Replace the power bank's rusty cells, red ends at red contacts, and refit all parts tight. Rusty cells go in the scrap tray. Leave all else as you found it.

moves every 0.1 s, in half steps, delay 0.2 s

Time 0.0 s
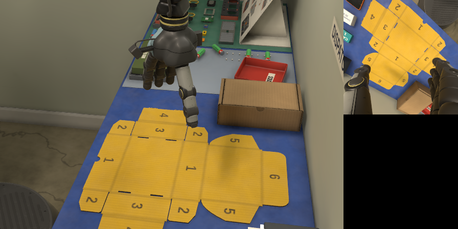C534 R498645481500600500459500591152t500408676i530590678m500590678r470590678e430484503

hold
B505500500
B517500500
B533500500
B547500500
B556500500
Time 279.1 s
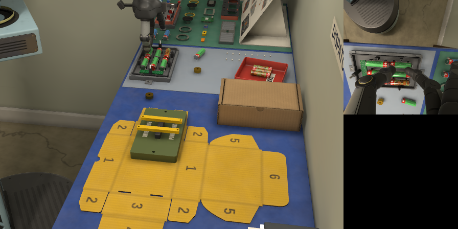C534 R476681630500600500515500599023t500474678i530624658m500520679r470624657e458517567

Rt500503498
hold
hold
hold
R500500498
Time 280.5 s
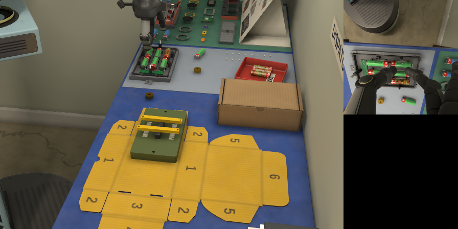C534 R477681630500600500515500599019t500478676i530624657m500520678r470624657e458518566

R570504489500496500500t500501500i500501500m500499500r500500501
R568502491500496500500t500505499i500499501m500494498r500498502e525530471
R564502493500496500500t500510497i500495504m500487495r500494505e525528473
R542502494t500497502i500501499m500505503r500501499
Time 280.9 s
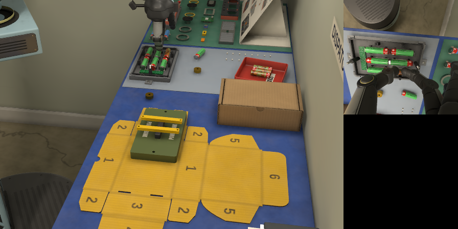C534 R490682628500600500512500599004t500484674i530623658m500511675r470624658e463523560

R516502497500498498500
Rm500510504
hold
Ri500501499
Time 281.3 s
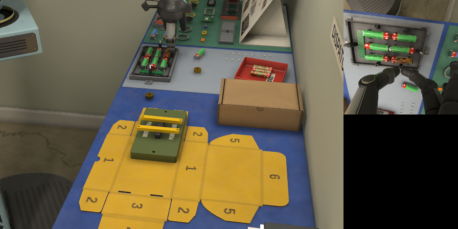C534 R497682627500600500510500600008t500483675i530623658m500515678r470624658e465526558

R500508500
R500522500
R500530500
R500522500
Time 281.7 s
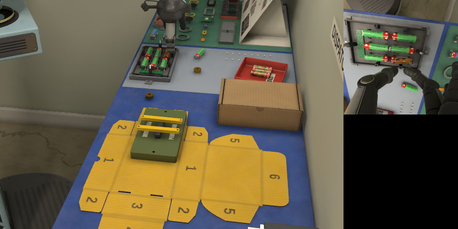C534 R497683627500600500510500600013t500481676i530624657m500517678r470625657e466527559

R496510500
R488502501
R484500503t500499500
R486496503
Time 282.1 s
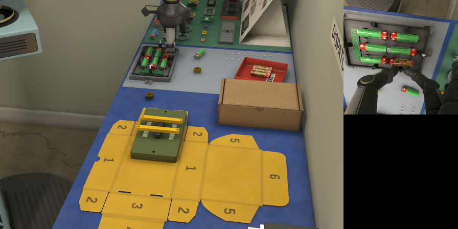C534 R497687627500600500510500600013t500481676i530624657m500517678r470625657e467528561

R484494503
R482490503
R480490503
R478492503
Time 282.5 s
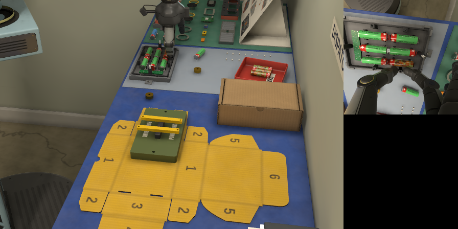C534 R496686627501600500510500599013t500481676i530624657m500517678r470625657e466526561

R478496503
R476498503
R478498503m500502501
R484496503
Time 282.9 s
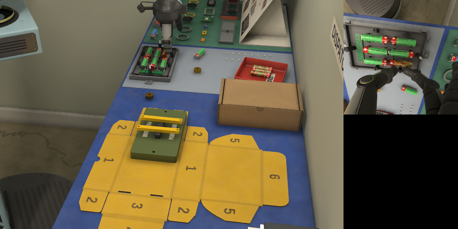C534 R493683628501600500509500600013t500481676i530624657m500517678r470625657e464523561

R508494500
R538492494e511514475
R546494492m500499500
R530498495
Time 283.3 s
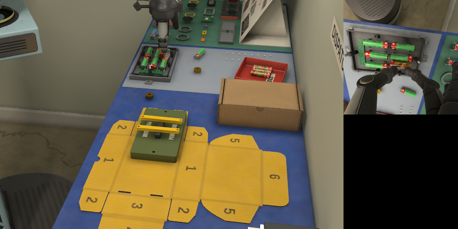C534 R492682628500600500510500600014t500480676i530624657m500518678r470625657e464524560

hold
hold
hold
hold
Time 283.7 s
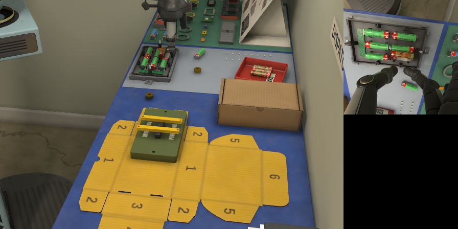C534 R497681627500600500510500600014t500480676i530624657m500517678r470625657e465525558

hold
hold
R496500500t500497500m500504500
R490500500500502500500t500493500m500507500
R486500501t500490500m500510500
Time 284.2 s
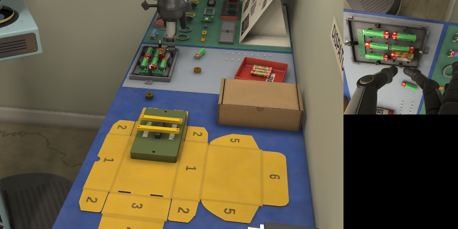C534 R497681627500600500510500600014t500480676i530624657m500518678r470625657e465525558

R486498501500502500500t500489500m500511500
R488498501500502500500t500488500m500512500
R488500501t500488500m500512500
R488500501500502500500t500487500m500512500
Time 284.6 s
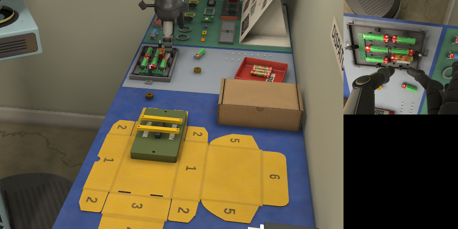C534 R494681628500600500511500599037t500469676i530624657m500530678r470625657e464524559

R488500501t500487500m500512500
R488498501500504500500t500489500m500510500
R486500503
R488500503
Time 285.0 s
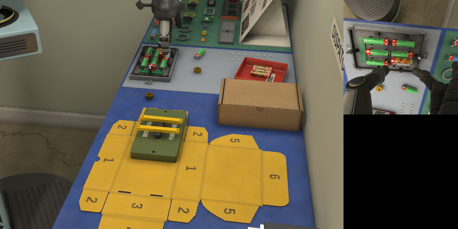C534 R492681628500600500513500599065t500455676i530624657m500543678r470625657e463522560

R488500503500502500500
R488498501
R486498501
hold
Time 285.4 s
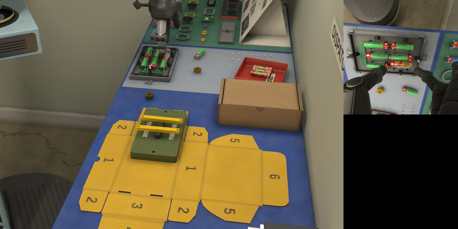C534 R490681628500600500514500599072t500451676i530624657m500546678r470625657e462521561

hold
hold
R496514500
R492526498
R494530498
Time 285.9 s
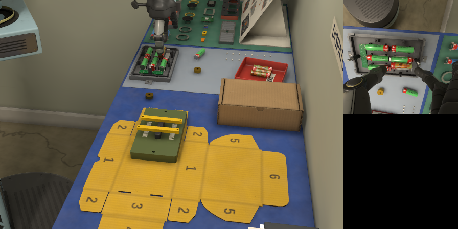C534 R489681628500600500514500599072t500451676i530624657m500546678r470625657e462521562

R498524498
Rm500501500
hold
hold
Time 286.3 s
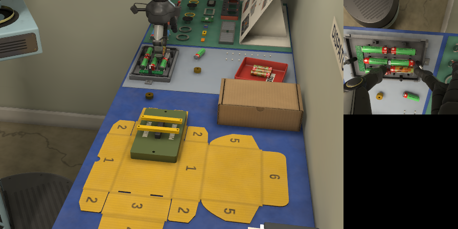C534 R488686628500600500515500599072t500451676i530624657m500546678r470625657e464523564

R498502500t500502500m500499500
Rt500505500m500495500
hold
Rt500505500m500495500
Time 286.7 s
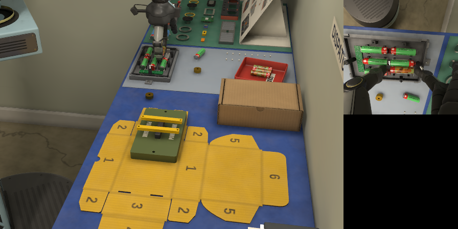C534 R488686628500600500514500599070t500452676i530624657m500545678r470625657e464523564

Rt500505500m500495500
Rt500505500m500495500
Rt500505500
Rt500501500m500498500
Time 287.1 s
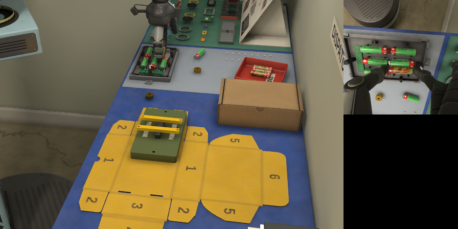C534 R488687628500600500514500599063t500455676i530624657m500541678r470625657e464523564

Rt500505499i500498502m500492499r500497502
Rt500510498i500494505m500485497r500493506
Rt500513497i500493506m500481495r500493506
Ri500492506m500482496r500492506
Rt500514498i500492506m500481496r500492506
Rt500513498i500492506m500482496r500492506
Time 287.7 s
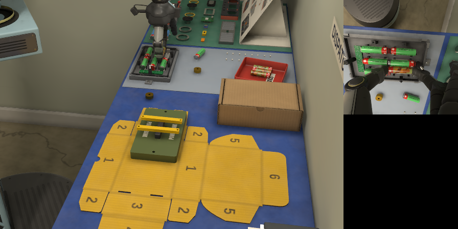C534 R488687628500600500514500599059t500456676i530619662m500539678r470618662e464523564

Ri500492505r500492505
Ri500492505r500492505
R498490500i500492505r500492505
R498472500i500492505r500492505e489488480
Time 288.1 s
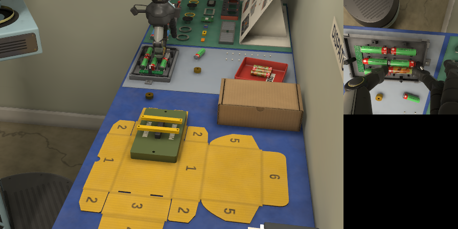C534 R488687628500600500514500599059t500456676i530609668m500539678r470609669e464523564

R500452500i500492504r500492504
R508440496500496500500i500492504
R528450489502488500500
R553470478502476502500i500496502r500496501
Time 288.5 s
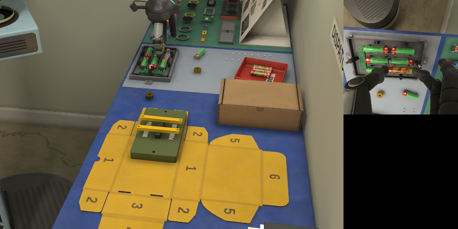C534 R488680628500600500514500599059t500456676i530600674m500539678r470599675e460519560

R584490464504462502500
R610500453504450502500e540560412
R624502446504444500500e544574406
R628500444504442500500
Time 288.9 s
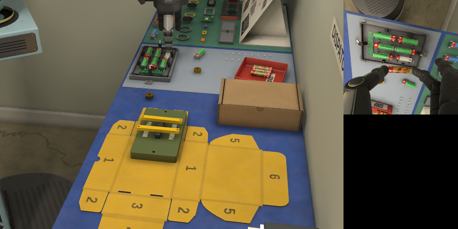C534 R500675623500600502494498600059t500456676i530595676m500539678r470594676e463525547

R628500446506440502500
R628500446504440502500
R630502446504442502500
R630500448504442502500e536592464
